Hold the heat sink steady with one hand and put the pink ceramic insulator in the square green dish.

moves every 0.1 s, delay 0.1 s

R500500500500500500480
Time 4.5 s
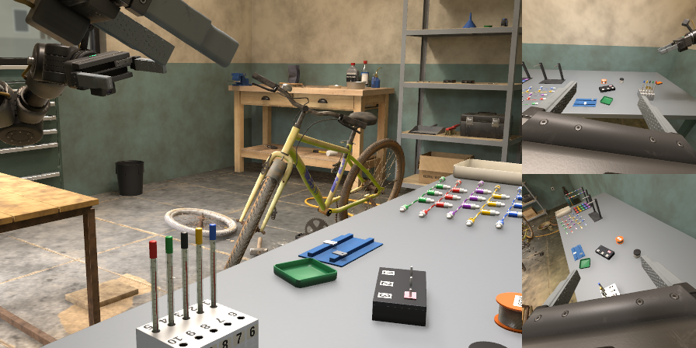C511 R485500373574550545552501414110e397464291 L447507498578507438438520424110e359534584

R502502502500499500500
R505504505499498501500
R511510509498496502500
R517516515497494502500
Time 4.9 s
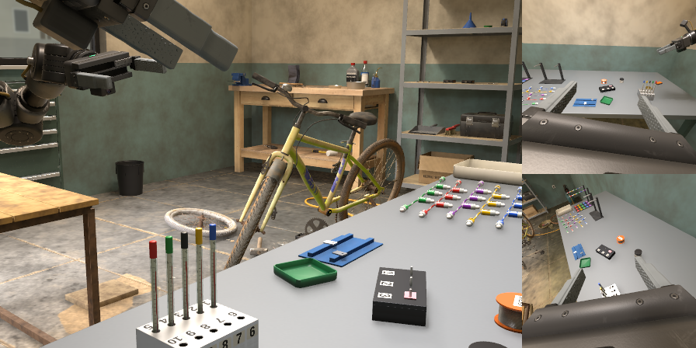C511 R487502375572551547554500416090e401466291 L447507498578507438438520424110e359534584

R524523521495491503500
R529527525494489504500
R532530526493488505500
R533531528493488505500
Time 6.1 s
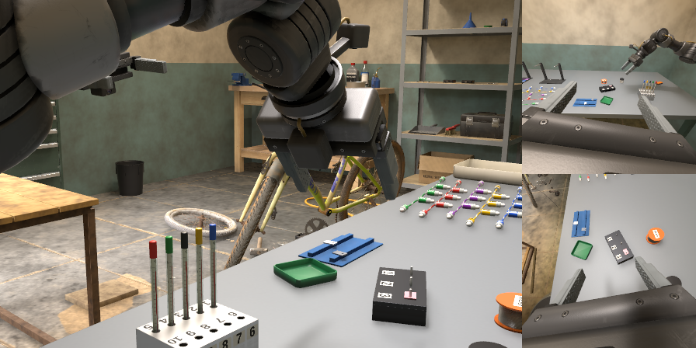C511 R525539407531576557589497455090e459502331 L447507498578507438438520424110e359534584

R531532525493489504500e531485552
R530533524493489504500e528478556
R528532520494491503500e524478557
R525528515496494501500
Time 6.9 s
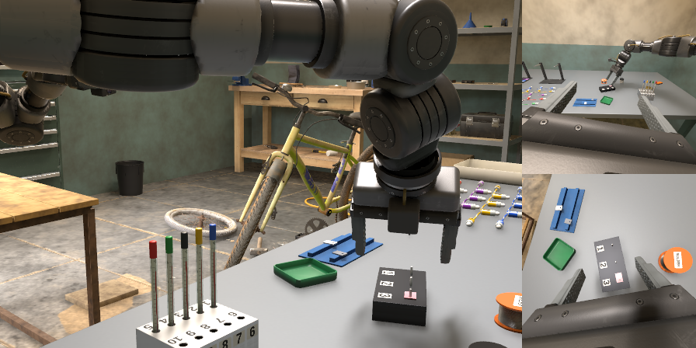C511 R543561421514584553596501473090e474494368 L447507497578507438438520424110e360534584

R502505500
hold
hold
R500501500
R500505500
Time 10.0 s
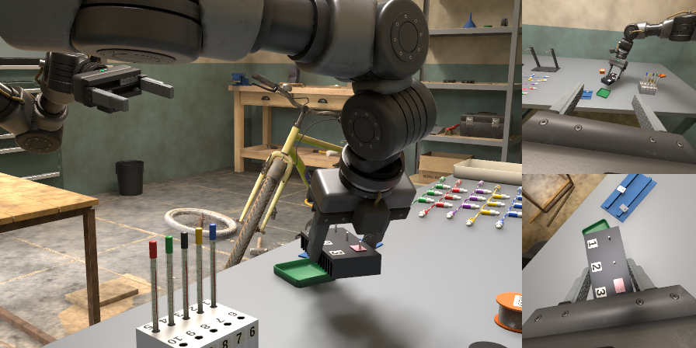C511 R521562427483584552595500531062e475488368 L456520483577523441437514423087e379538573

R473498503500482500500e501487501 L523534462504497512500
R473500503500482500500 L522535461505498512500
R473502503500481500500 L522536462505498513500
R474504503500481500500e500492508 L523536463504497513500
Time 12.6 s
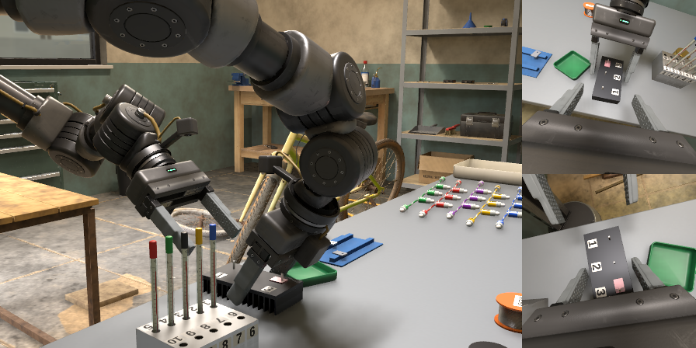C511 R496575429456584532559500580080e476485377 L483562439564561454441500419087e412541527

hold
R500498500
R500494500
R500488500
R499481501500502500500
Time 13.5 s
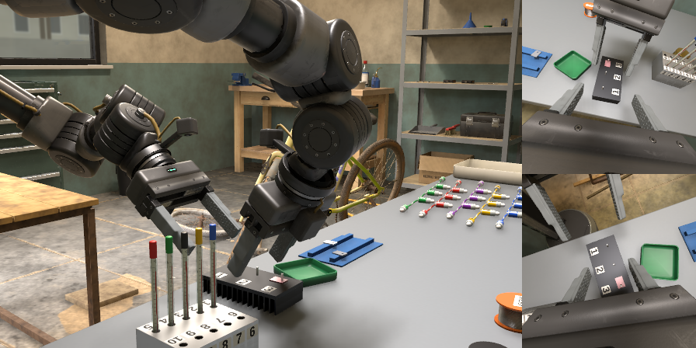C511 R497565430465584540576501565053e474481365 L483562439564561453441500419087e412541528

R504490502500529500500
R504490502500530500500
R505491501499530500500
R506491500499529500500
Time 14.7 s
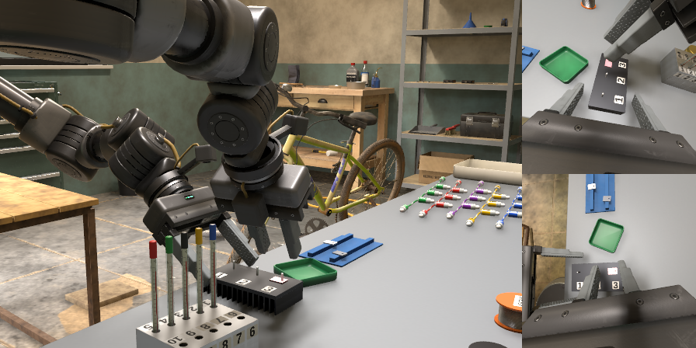C511 R505563429526586543585500447034e467490343 L490573434563562453441499419087e413542522

R500513500500507500500e501505503 L504506497
R500511499e501501504
R500507500e500502501 L500501499
R500506500 L499501500
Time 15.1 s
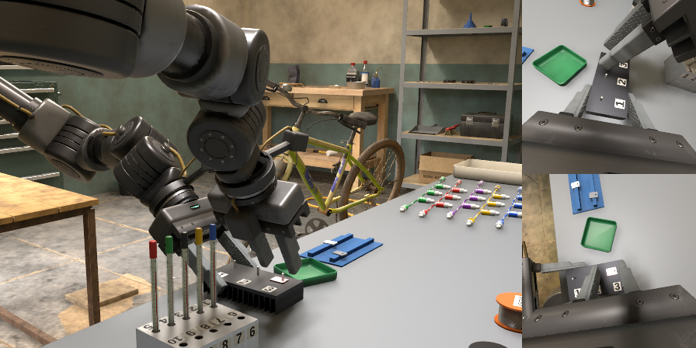C511 R505567429529586541581500442034e467491344 L491574433563562453441500419062e413542521

R500505500
hold
hold
L500502500
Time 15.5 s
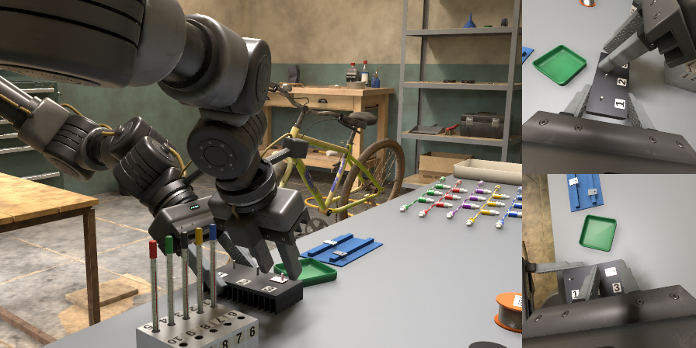C511 R505569429529586541581500442034e467492344 L491574433563562453441500419062e413542521

hold
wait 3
R501501501
R501502501
R501503501
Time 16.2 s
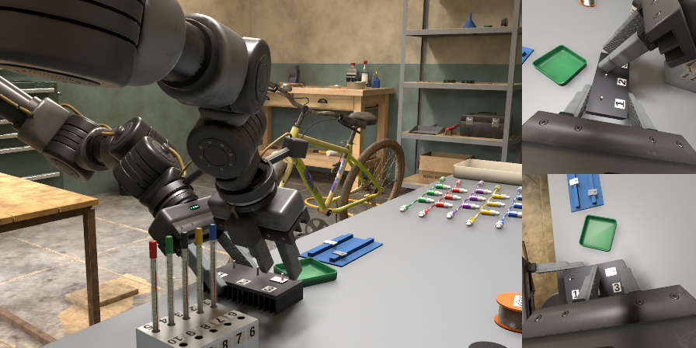C511 R505569429529586541581500442034e467492344 L491574433563562453441500419062e413542521

hold
R500502500
hold
R500502500
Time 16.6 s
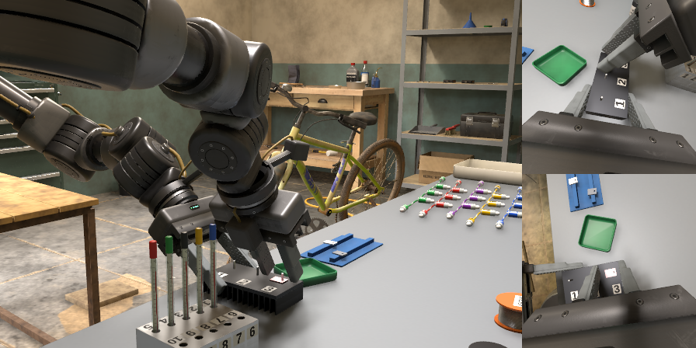C511 R505570429529587541581500442034e467493344 L491574433563562453441500419062e413542521

hold
R500502500
R500502500
R500500500 L500500500
hold
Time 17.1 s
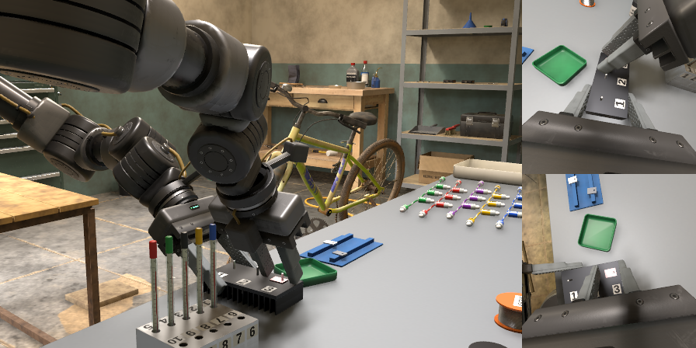C511 R505570429529586541581500442033e467493344 L491574433563562453441500419062e413542521

hold
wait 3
R500500500500500500494
hold
R500501500499500500494
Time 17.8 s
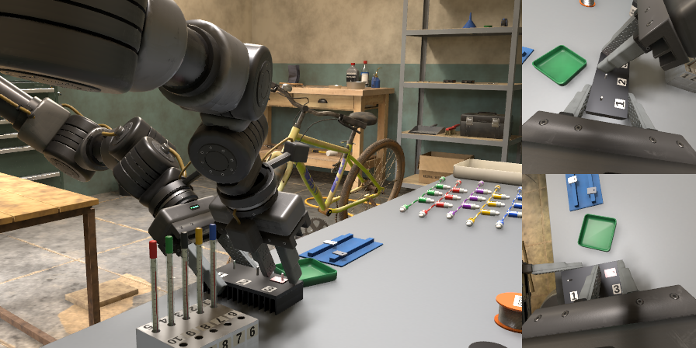C511 R506570429529586541581500442027e467493344 L491574433563562453441500419062e413542521

R500501500499500500494
R500501500500500500494
R500501500500500500494
hold
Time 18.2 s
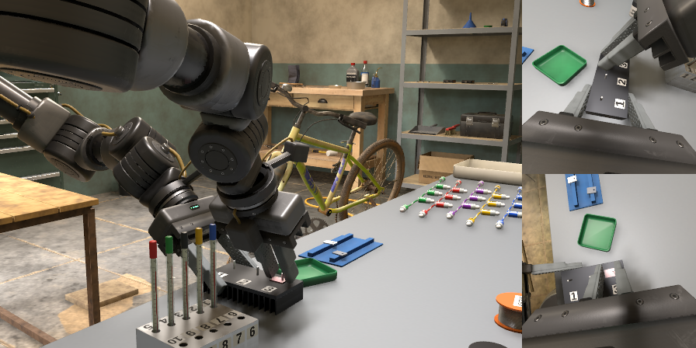C511 R506570429529587540581500442020e467493344 L491574433563562453441500419062e413542521

R500501500500500500500
R500501500500500500494
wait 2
R500500500
R500498500
R500496500
R500493501
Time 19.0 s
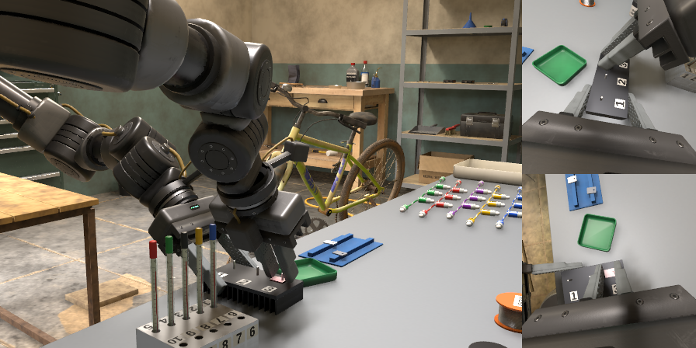C511 R506569429529587540581500442019e467493344 L491574433563562453441500419062e413542521

R500491500
R500489500
R499488500
R499488500
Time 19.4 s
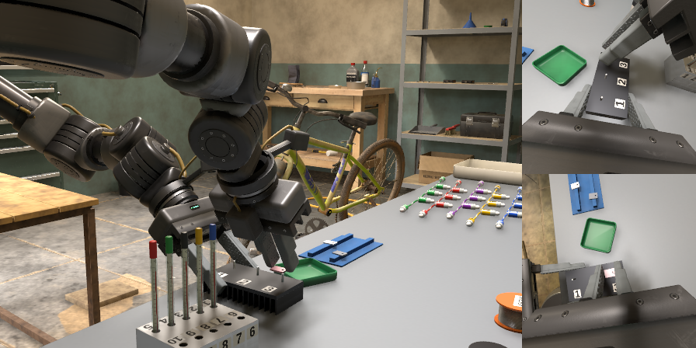C511 R506565429529587540581500442019e467490344 L491574433563562453441500419062e413542521

hold
R501497501
hold
hold
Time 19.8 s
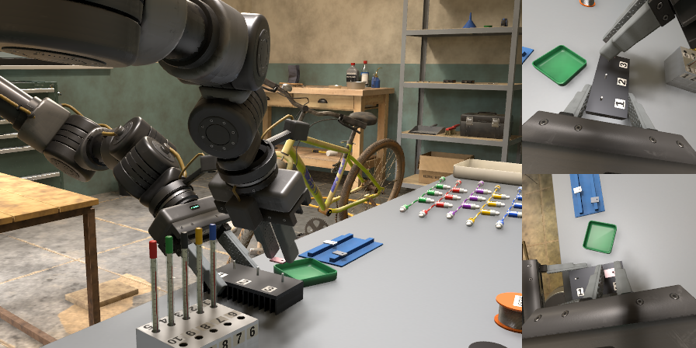C511 R506563429529587540581500442019e468489344 L491574433563562453441500419062e413542521

R500496501
R501493504500499500500
R506494513500495500500
R511498523500491500500
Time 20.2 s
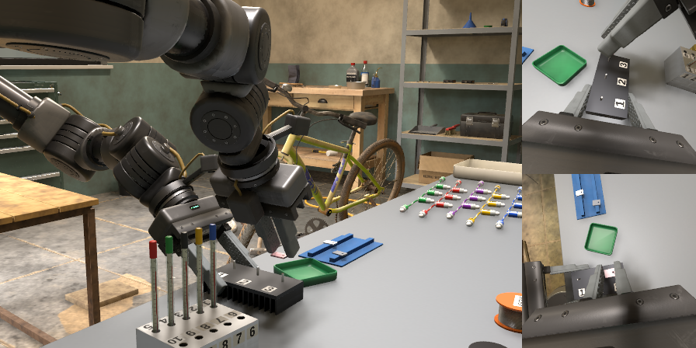C511 R507561431528587541583500444019e468488346 L491574433563562453441500419062e413542521

R516503533500486500500
R518508537500484500500
R516514532500486500500
R511517523500490499500
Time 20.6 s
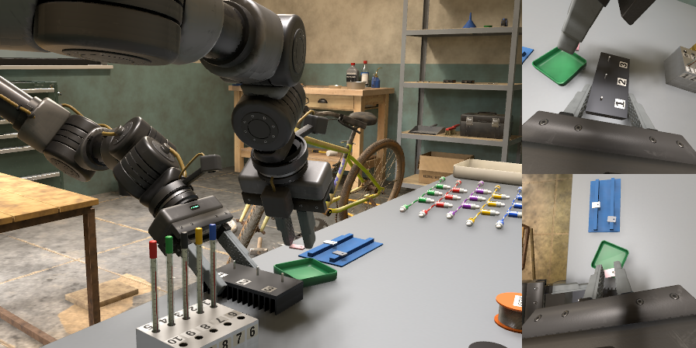C511 R514565446518587546593500464019e473490360 L491574433563562453441500419062e413542521

R506517513500494499500
R503513506
R501509503
R500507501
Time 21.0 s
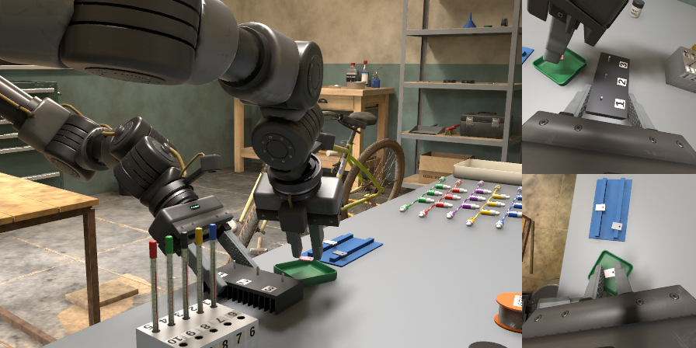C511 R516570449517587547594500467019e474493365 L491574433563562453441500419062e413542521

hold
hold
hold
R500503500
R500506500
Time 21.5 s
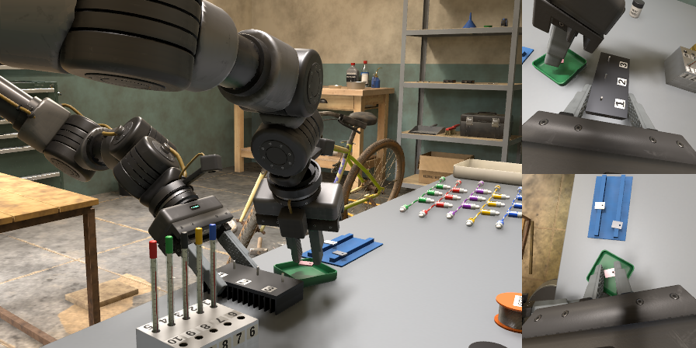C511 R516571449517587547594500467019e474494365 L491574433563562453441500419062e413542521

R500508500
R500507500
R500506500
R500504501
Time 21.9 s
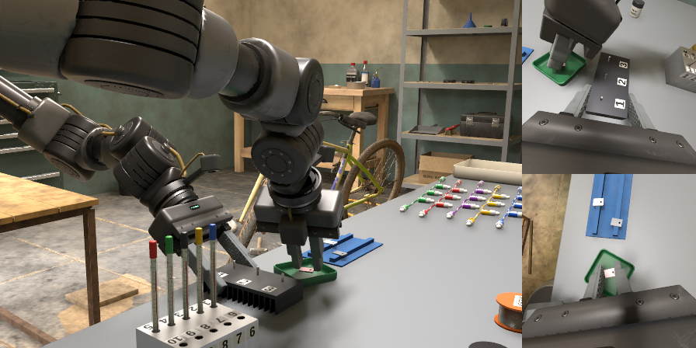C511 R516574449517587547594500467019e474496366 L491574433563562453441500419062e413542521

hold
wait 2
R500500500500500500510
R500500500500500500509
hold
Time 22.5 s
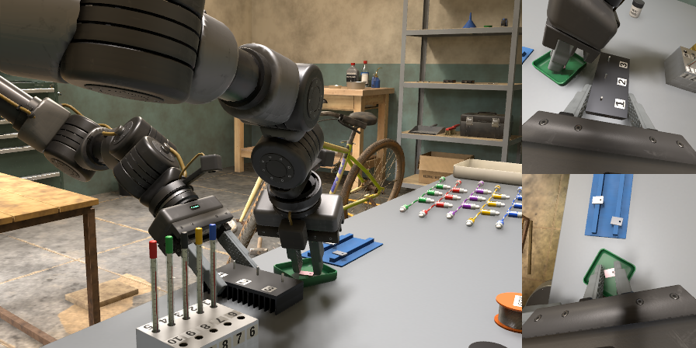C511 R516575449517587547594500467019e474496366 L491574433563562453441500419062e413542521

hold
hold
hold
R499497499 L500500500500500500525
R499492499
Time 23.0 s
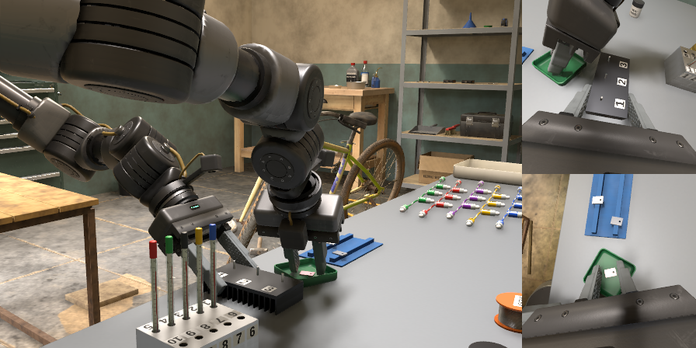C511 R516575449517587547594500467028e474496366 L491574433563562453441500419067e413542521

R497486497500495500500
R493483495501485501500
R491484492501477501500 L499497501
R489486491501472500500 L498494501
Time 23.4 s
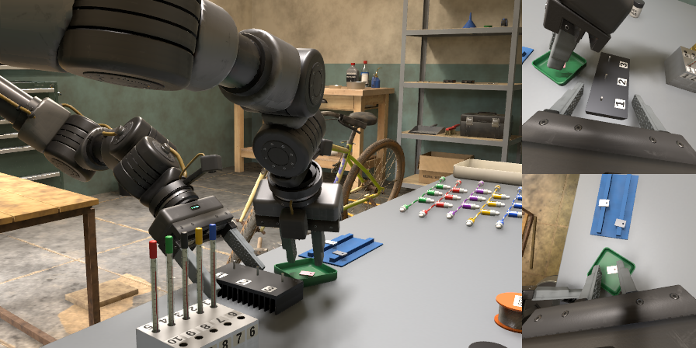C511 R514569447510586549598500480028e474491364 L491574433563562453441500419087e413542521

R488488490501470500540 L496486503
R487489489501469501540 L493477505
R486490488501469501540 L490469508
R486492486501469501540 L487465510
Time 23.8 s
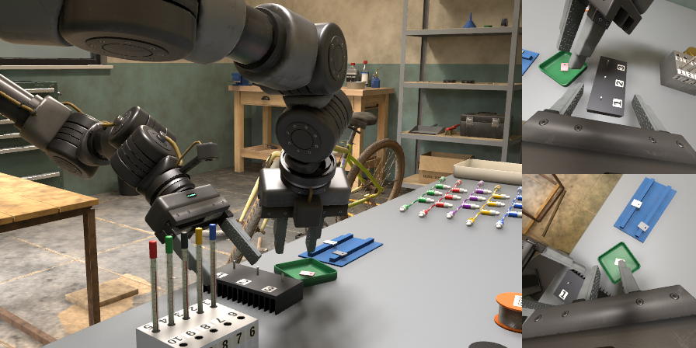C511 R509565443487586550597501524048e474485366 L489567435563562453441500419087e414540523

R487493485501470501532 L486465510
R486493485501470501500 L486469510
R486493485501470501500 L489475508
R486495483501471501500 L492483506
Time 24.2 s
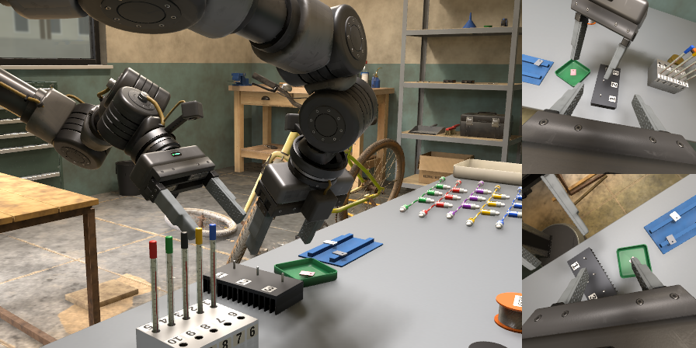C511 R503562437466584541578501563087e475478375 L483553439564561453441500419087e416535527

R487497483500478500500 L495491503
R488501485500489500500 L498496501
R491504488
R495507492
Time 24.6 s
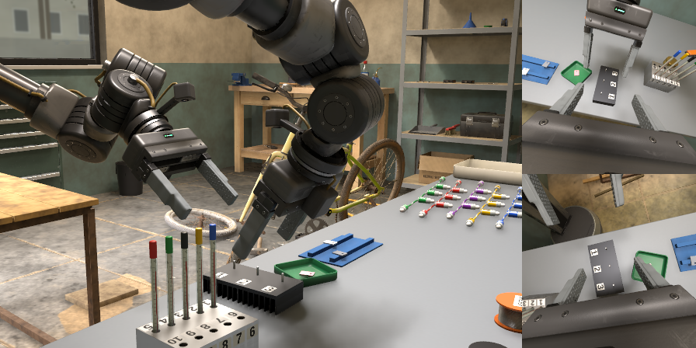C511 R498561431456584532559500580087e475475376 L482550441563562453441500419087e417534527

R498506497
hold
L500500501
hold
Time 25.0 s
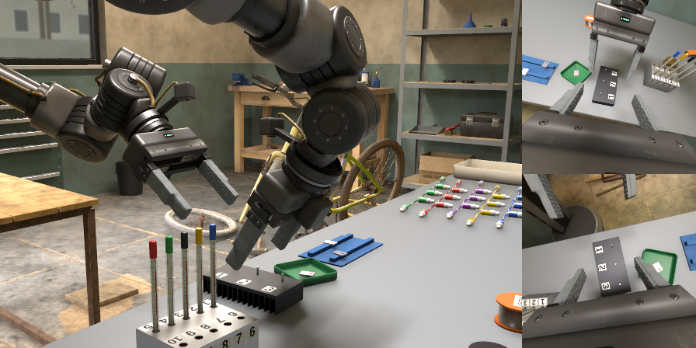C511 R497563429456584532560500580087e475476375 L482550440563562453441500419087e417534527

hold
R500504500
R500509501
R499516501
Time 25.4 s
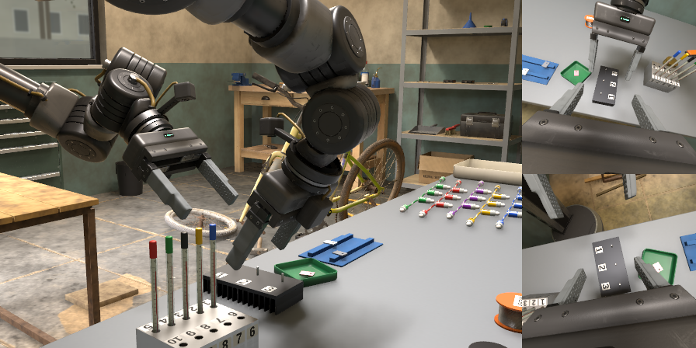C511 R497564429456584532560500580087e475477376 L482550440563562453441500419087e417534527

R499521500
R499521500
R500516500500500500464
R500511500
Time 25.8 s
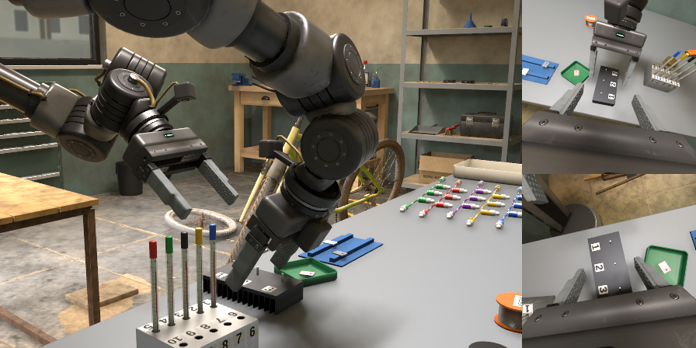C511 R497572429456584532560500580087e476482378 L482550440563562453441500419087e417534527

R499507500
hold
hold
R500500500
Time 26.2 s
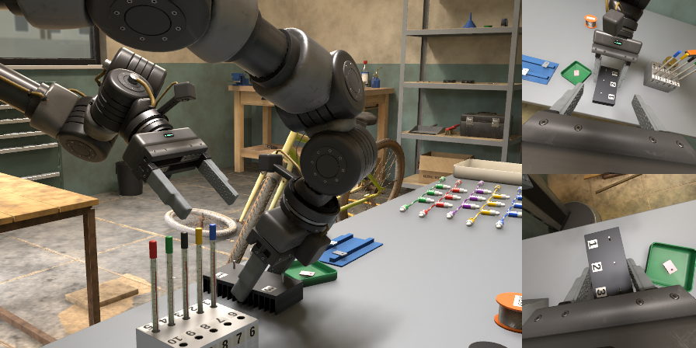C511 R496574429456584532560500580062e476484378 L482550440563562453441500419087e417534527

hold
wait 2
R501496500
R502490500
R505483500500504500500
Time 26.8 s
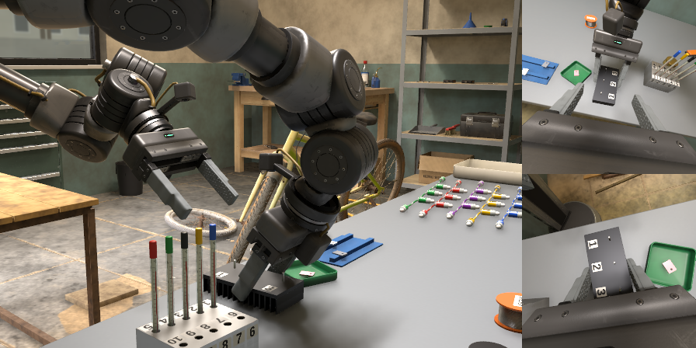C511 R497573429456584532560500580062e476482378 L482550440563562453441500419087e417534527

R509479500500509500500
R515480499501514500500
R520484498501517500500
R522490497500518500500
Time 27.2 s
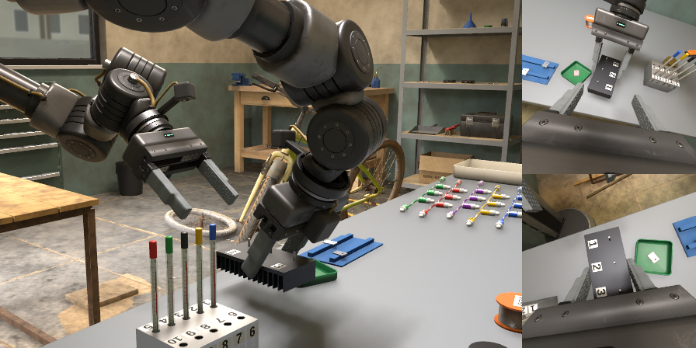C511 R503565429463584540573500568062e475480372 L482550440563562453441500419087e417534527

R523493498500518500500
R523495498500518500500
R524496498500519500500
R525498497500519500500
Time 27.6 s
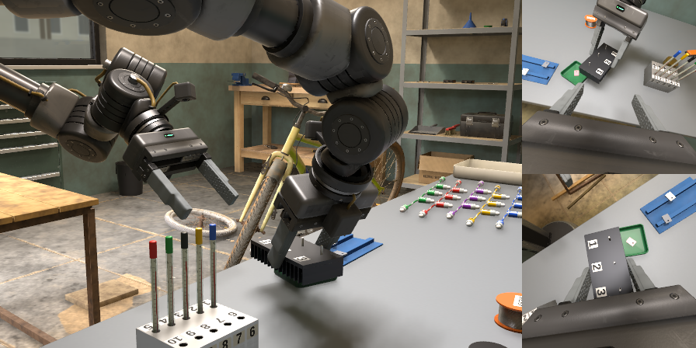C511 R513563428475584548589500546062e475482367 L482550440563562453441500419087e417534527

R525499497501519500500
R524500497501518500500
R524501497500518499500
R524502497500519499500
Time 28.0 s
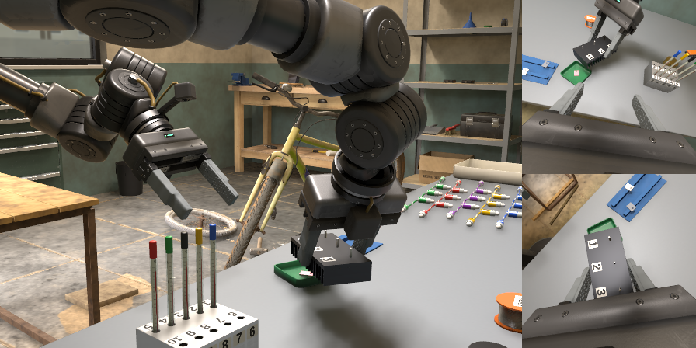C511 R523564426488584553598500521062e474485365 L482550440563562453441500419087e417534527

R525502497500519500500
R524503496500519500500
R523505496500518500500
R523506496500518499500
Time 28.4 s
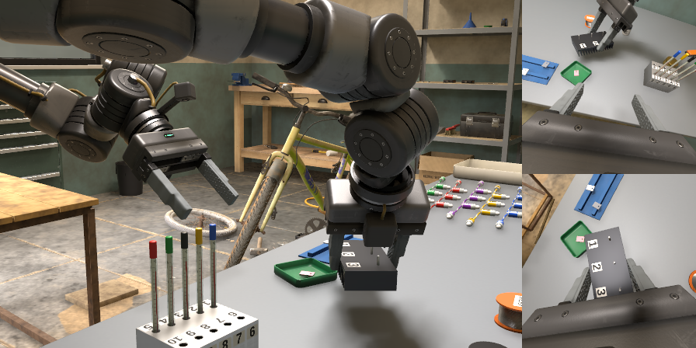C511 R533565425503584554600501494062e474489364 L482550440563562453441500419087e417534527

R523508497500518499500
R520512497500514500500
R517515497500509500500
R511513498
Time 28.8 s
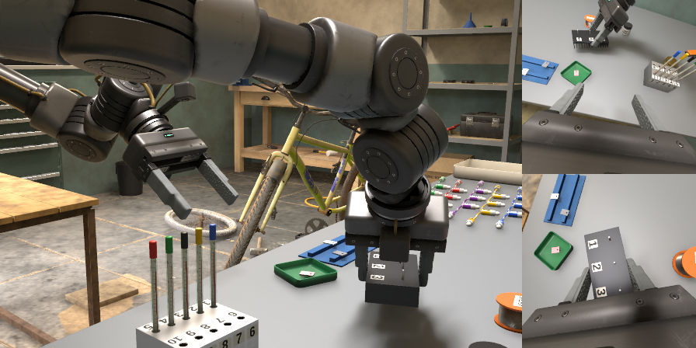C511 R542570423514584552597501474062e474493367 L482550440563562453441500419087e417534527

R506510499
R502507500
R500505500
R500503500
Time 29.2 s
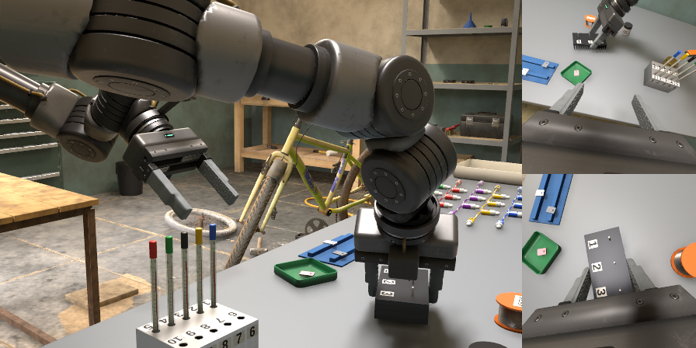C511 R543574423514584552596500473062e474496370 L482550440563562453441500419087e417534527

hold
hold
R499501500500500500528
hold
hold
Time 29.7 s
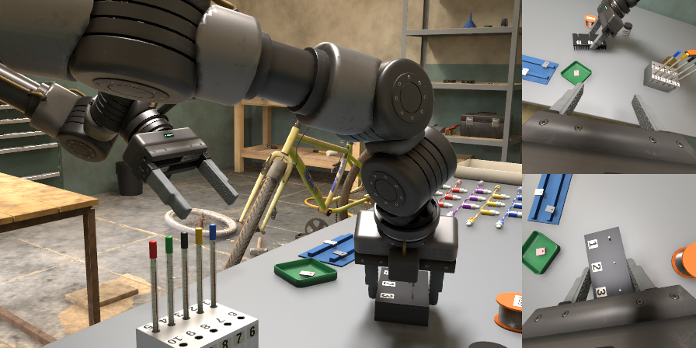C511 R543574423514584552596500473067e474496370 L482550440563562453441500419087e417534527

hold
hold
hold
R500499500
R500495500
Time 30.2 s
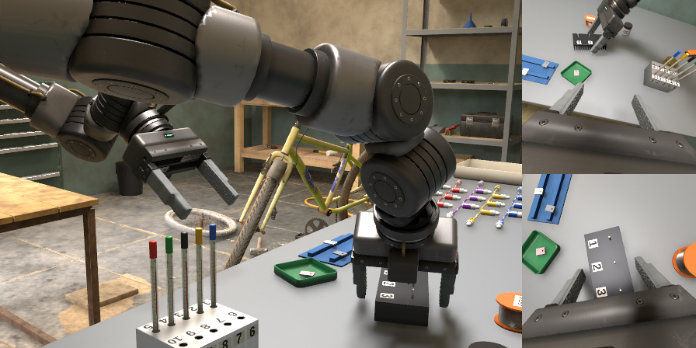C511 R543575423514584552596500473090e474496370 L482550440563562453441500419087e417534527

R500489500
R498478499
R496469499
R493461498
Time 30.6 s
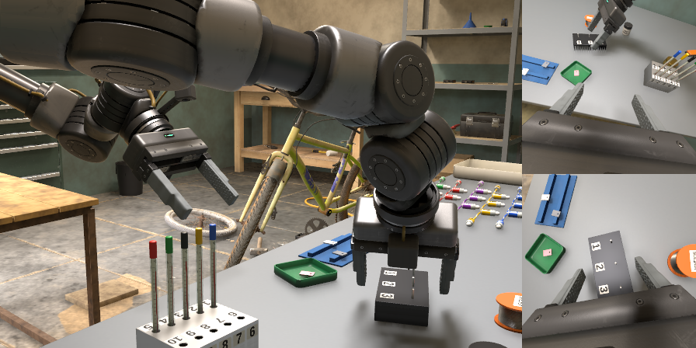C511 R543566423515584552596500473090e474491366 L482550440563562453441500419087e417534527

R489460498
R487462497
R487467497500500500500
R490476498
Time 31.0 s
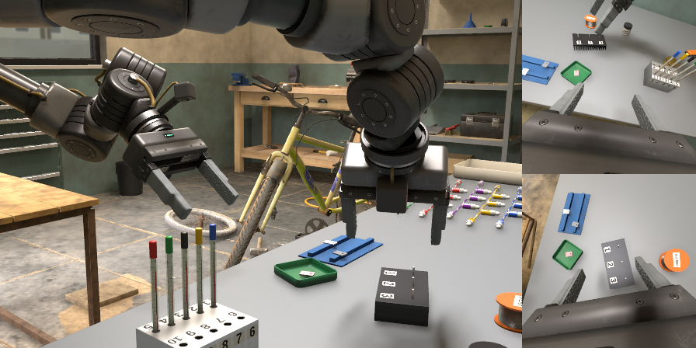C511 R538551421515584552596500473090e472482357 L482550440563562453441500419087e417534527

R493485499
hold
R499499500
hold
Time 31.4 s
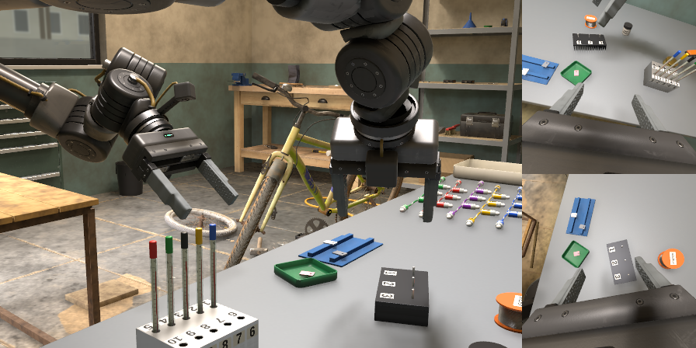C511 R536547421515584552596500473090e471480354 L482550440563562453441500419087e417534527

hold
hold
hold
hold
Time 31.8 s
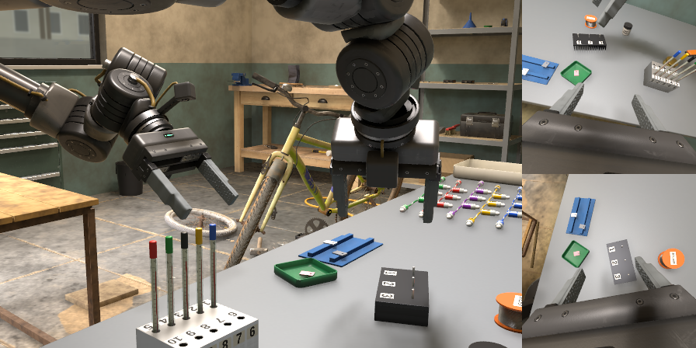C511 R536547421515584552596500473090e472480355 L482550440563562453441500419087e417534527

hold
hold
hold
hold
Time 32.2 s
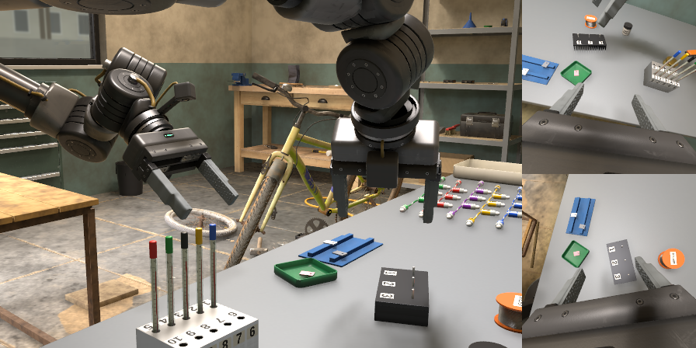C511 R536547421515584552596500473090e472480355 L482550440563562453441500419087e417534527

done
